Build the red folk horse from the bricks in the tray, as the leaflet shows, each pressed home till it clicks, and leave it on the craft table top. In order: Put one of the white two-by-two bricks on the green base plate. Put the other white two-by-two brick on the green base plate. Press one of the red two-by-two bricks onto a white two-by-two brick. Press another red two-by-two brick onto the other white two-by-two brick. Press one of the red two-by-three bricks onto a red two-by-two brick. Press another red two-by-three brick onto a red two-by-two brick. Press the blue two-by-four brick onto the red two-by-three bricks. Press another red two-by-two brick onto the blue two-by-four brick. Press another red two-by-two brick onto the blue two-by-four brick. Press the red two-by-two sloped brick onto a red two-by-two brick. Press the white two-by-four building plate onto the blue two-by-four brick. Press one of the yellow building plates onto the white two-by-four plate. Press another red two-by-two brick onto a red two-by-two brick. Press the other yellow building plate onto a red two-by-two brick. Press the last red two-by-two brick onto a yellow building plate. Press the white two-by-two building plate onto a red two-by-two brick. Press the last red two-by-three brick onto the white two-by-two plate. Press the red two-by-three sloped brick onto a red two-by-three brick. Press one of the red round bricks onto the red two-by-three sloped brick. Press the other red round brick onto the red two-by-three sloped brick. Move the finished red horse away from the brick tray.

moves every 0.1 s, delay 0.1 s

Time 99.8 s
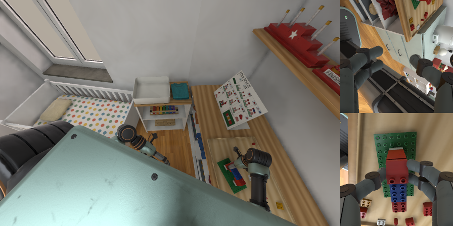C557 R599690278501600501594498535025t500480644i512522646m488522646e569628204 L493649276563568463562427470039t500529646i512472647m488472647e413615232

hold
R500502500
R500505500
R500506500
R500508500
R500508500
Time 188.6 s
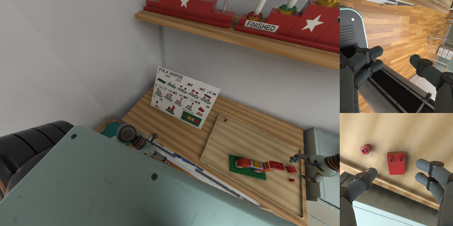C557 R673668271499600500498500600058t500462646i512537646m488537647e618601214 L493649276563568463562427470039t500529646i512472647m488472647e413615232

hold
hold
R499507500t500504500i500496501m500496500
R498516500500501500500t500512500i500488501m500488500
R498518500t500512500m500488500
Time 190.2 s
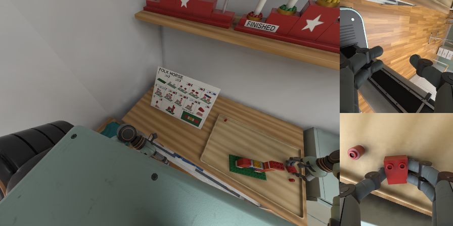C557 R673676271500600500498500600026t500479645i512521646m488522646e616604217 L493649276563568463562427470039t500529646i512472647m488472647e413615232

R487458499501502500500
R479452499500503500500
R472454499500504500500
R465456500500506500500
R460459500500507501500
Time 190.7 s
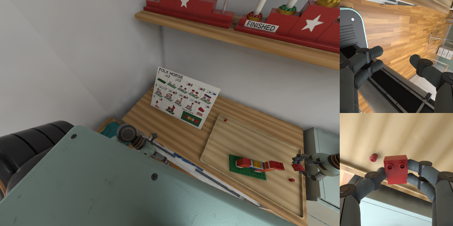C557 R662653271501600501505499600025t500479645i512521646m488522646e621596202 L493649276563568463562427470039t500529646i512472647m488472647e413615232

R458460500500507501500
R456461500500507501500
R454464500500507501500
R454469499500507501500
R458478499500507501500
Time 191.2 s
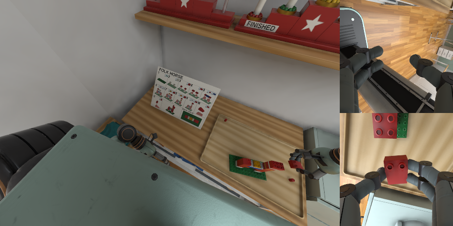C557 R638634271501600500518499598025t500479645i512521646m488522646e627581192 L493649276563568463562427470039t500529646i512472647m488472647e413615232

R465489500500506501500
R473498501500505501500
R480503501500504501500
R489508500
R496510499
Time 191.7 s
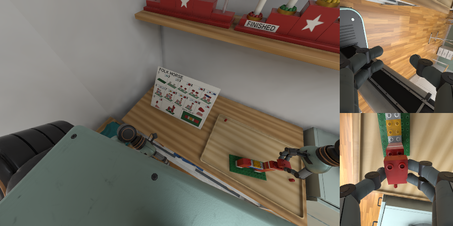C557 R625633271500600500526500597025t500479645i512521646m488522646e625586193 L493649276563568463562427470039t500529646i512472647m488472647e413615232

hold
R499501499
hold
R499499500
hold
hold
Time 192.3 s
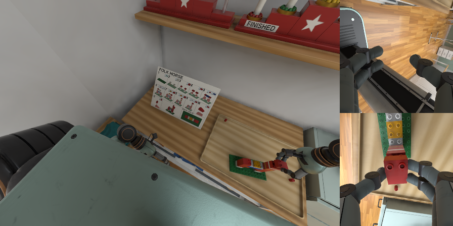C557 R625635271500600500526500597025t500479645i512521646m488522646e624588193 L493649276563568463562427470039t500529646i512472647m488472647e413615232

R499501500
R499502500
R499503500
R499503499
R499503499
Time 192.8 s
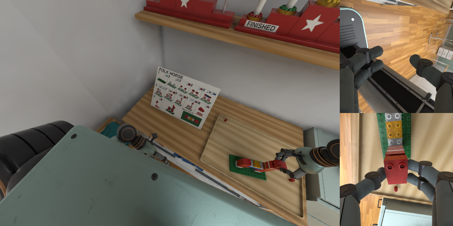C557 R625637271500600500526500597025t500479645i512521646m488522646e623589193 L493649276563568463562427470039t500529646i512472647m488472647e413615232

R499502500
hold
hold
R499503500
R499505500
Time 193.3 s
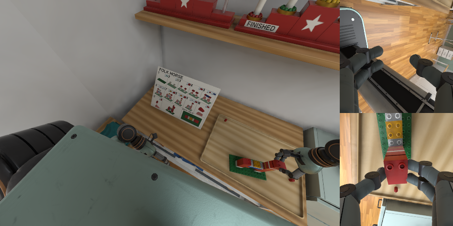C557 R625638271500600500526500597025t500479645i512521646m488522646e623590193 L493649276563568463562427470039t500529646i512472647m488472647e413615232

R499507499
R499509500
R500510500
R499510500
R499510499
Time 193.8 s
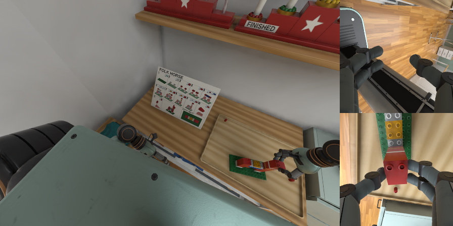C557 R626639272501600501526499597025t500479644i512521646m488522646e622592194 L493649276563568463561427470039t500529646i512472647m488472647e414615232

R500510500500500501500
hold
hold
R499505499t500519492i500485495m500485495
R499501499t500507498i500495499m500495499
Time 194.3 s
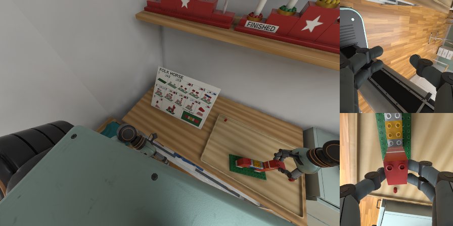C557 R626638272501600501526499597025t500479644i512521646m488522646e623591193 L493649276563568463561427470039t500529646i512472647m488472647e414615232

R499500500t500499500i500501500m500501500
Rt500498500i500502500m500502500
Rt500497500i500503500m500503500
R499499499t500497500i500504500m500504500
R499489499t500495500i500505500m500505500
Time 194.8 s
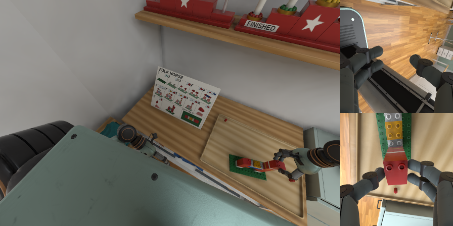C557 R625638271500600501526499597033t500475645i512525646m488525646e622590192 L493649276563568463562427470039t500529646i512472647m488472647e413615232

R499480500
R500480500
R499484499t500498501m500501501
R499492499
hold
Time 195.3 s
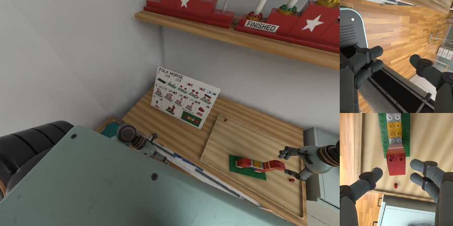C557 R625631271500600501526499597042t500470645i512528646m488529647e627582192 L493649276563568463562427470039t500529646i512472647m488472647e413615232

R499499500
hold
hold
B499500503
B497500507
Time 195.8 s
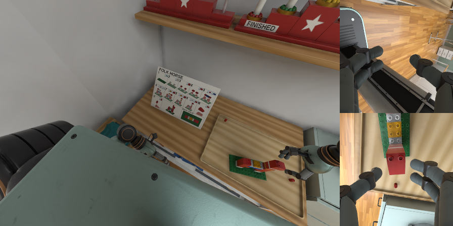C557 R625630271500600501526499597042t500470646i512528646m488529647e627582192 L493649276563568463562427470039t500529646i512472647m488472647e413615232

hold
hold
hold
hold
R507494501500498500500
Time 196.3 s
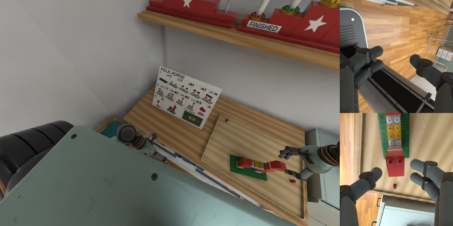C557 R625630271500600501526499597042t500470646i512528646m488529647e627582192 L493649276563568463562427470039t500529646i512472647m488472647e413615232

R516489501500497500500
R523495500500495500500
R529506499500493500500
R536518498500492500500
R540528496500491499500
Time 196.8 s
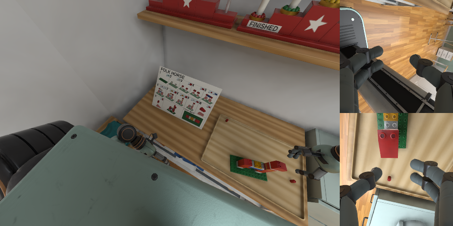C557 R639632271499600500515500599042t500470646i512528646m488529647e628580193 L493649276563568463562427470039t500529646i512472647m488472647e413615232

R539538491500491499500
R536543486500491499500
R533546480500491499500
R531545477500491499500
R525539478500493499500
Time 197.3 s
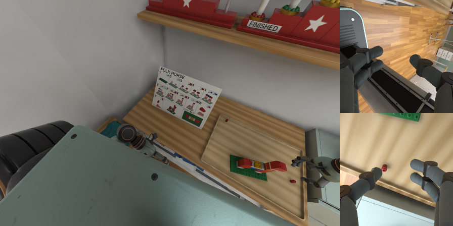C557 R659656263499600500498500600042t500470646i512528646m488529647e623588193 L493649276563568463562427470039t500529646i512472647m488472647e413615232

R520531481500494499500
R514523486500495499500
R509515490500497499500
R503507495
R500501498
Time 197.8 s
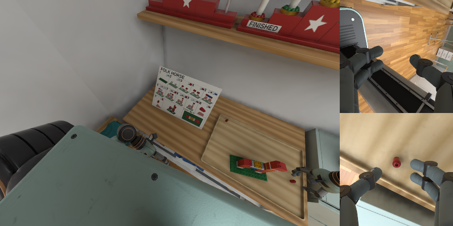C557 R667668256500600500491500600042t500470646i512528646m488529647e621592193 L493649276563568463562427470039t500529646i512472647m488472647e413615232

hold
hold
R498506500t500505500i500497501m500495500
R498514500i500496501
R498516500t500506500i500495500m500494500
R499513500t500506500i500494500m500494500
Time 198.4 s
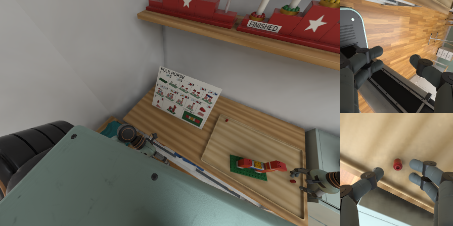C557 R666672256500600500491500600035t500474646i512526647m488525647e619596195 L493649276563568463562427470039t500529646i512472647m488472647e413615232

R499507500t500506500i500494500m500494500
Rt500506500i500494500m500494500
Rt500506500i500494500m500494500
Rt500506500i500494500m500494500
Rt500506500i500494500m500494500
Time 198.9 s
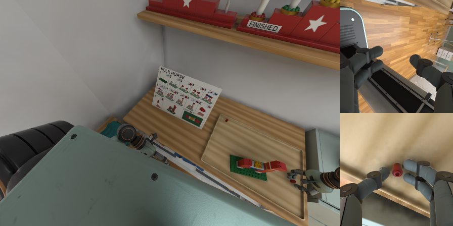C557 R666675256500600500491500600017t500483646i512517647m488516647e618598196 L493649276563568463562427470039t500529646i512472647m488472647e413615232

Rt500506500i500494500m500494500
Rt500506500i500494500m500494500
Rt500501500i500499500m500494500
Rt500503499i500497499m500498499
Rt500507497i500494497m500496498
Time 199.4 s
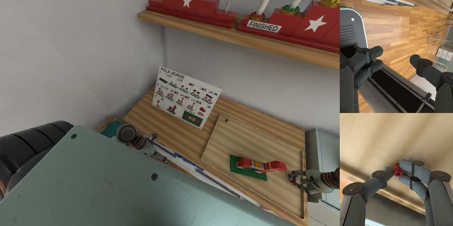C557 R666675256500600500491500600007t500487647i512513648m488510648e618598196 L493649276563568463562427470039t500529646i512472647m488472647e413615232

Rt500511496i500491497m500495497
Rt500512495i500491497m500493497
R498495500500499500500i500491496
R495478504500495500500t500510495i500490496m500493497
R491460508500489500500
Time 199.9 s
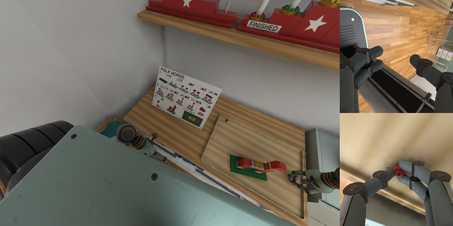C557 R666673256500600500490500599004t500489646i512512647m488509647e619596194 L493649276563568463562427470039t500529646i512472647m488472647e413615232

R485453511500482500500
R480455514500477500500
R475457518500470500500
R471458520500465501500
R469458518500463501500
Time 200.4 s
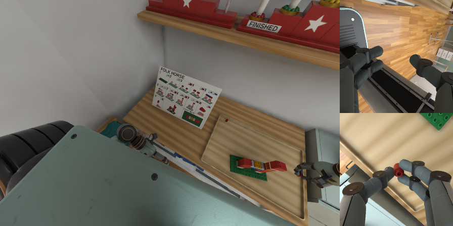C557 R656650265501600500448500586004t500489645i512512647m488509646e626583192 L493649276563568463562427470039t500529646i512472647m488472647e413615232

R467459515500462500500
R466461511500462500500
R465464507500462500500
R463469503500463501500
R463474501500463501500
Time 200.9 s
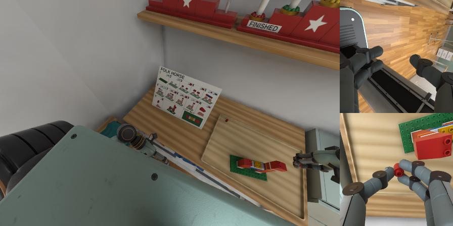C557 R638629271501600500405501531004t500489645i512512647m488509646e630574192 L493649276563568463562427470039t500529646i512472647m488472647e413615232

R467485499500468500500
R472496498500473500500
R480503497500481501500
R486506498500487501500
R492509498500493500500
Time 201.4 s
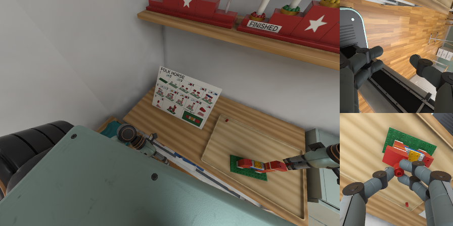C557 R624625270500600500402500480004t500489645i512512647m488509646e630575191 L493649276563568463562427470039t500529646i512472647m488472647e413615232

R496510499500498500500
R499506500
R499502500
hold
R499499499
